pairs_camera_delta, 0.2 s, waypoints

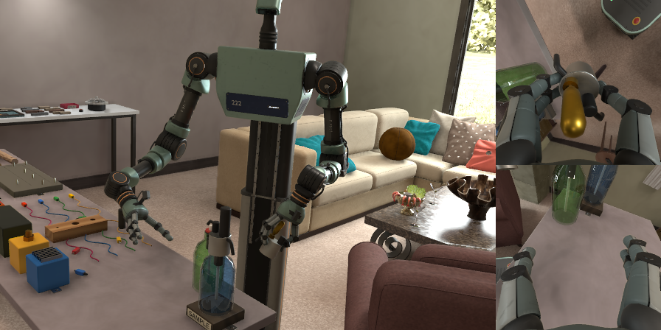R -292 224 1473, 60 67 -44, -50 -11 -86, 126, tips 0 -75 145, 12 74 146, -12 74 147. L 80 244 1495, -50 86 12, 83 43 35, 46, tips 0 34 145, 12 -29 146, -12 -29 146. Base. Camera 720, 7 -96 -26

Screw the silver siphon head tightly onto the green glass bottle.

R: position x=-1 y=+0 z=+0 rotation rx=+0.0 ry=+0.0 rz=-0.1 thumb thumb_x=+0 thumb_y=+0 thumb_z=+0 index index_x=+0 index_y=+0 index_z=+0 middle middle_x=+0 middle_y=+0 middle_z=+0 | L: position x=+0 y=+0 z=-1 rotation rx=+0.0 ry=+0.0 rz=-0.2 grip=-14 thumb thumb_x=+0 thumb_y=-34 thumb_z=-12 index index_x=+0 index_y=+28 index_z=-9 middle middle_x=+0 middle_y=+28 middle_z=-9 | base forward=-11 left=+25 turn_left=+6.4
